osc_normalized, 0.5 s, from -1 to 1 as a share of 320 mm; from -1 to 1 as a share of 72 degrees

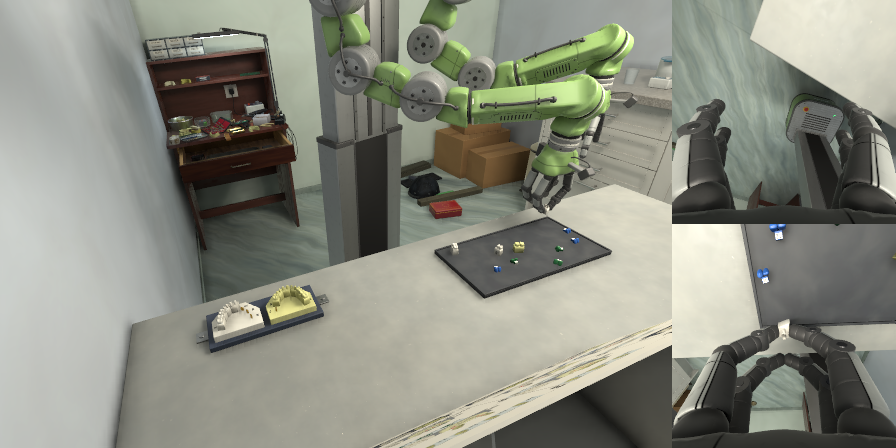R 453 100 59, -14 4 -99, -27 -96 0, 7, tips 18 -11 146, 18 12 146, -18 6 144, -18 -5 144. L 400 382 121, 0 0 -100, 23 -97 0, 126, tips 18 74 147, 18 -74 147, -18 -74 147, -18 74 147. Base. Camera 843 -742 504, -73 47 -50, 57 81 -7

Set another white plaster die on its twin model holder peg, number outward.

[-0.035, -0.350, 0.052, -0.005, 0.000, -0.279, 1.00, 0.000, 0.000, 0.000, 0.000, 0.000, 0.000, 0.000, 0.000, 0.000, 0.000, 0.000, 0.000, 0.000, 0.000, 0.000, 0.000, 0.000, 0.000, -1.00, 0.000, 0.000, 0.000, 0.000, 0.000, 0.000, 0.000, 0.000, 0.000, 0.000, 0.000, 0.000, 0.000, 0.000, 0.000]
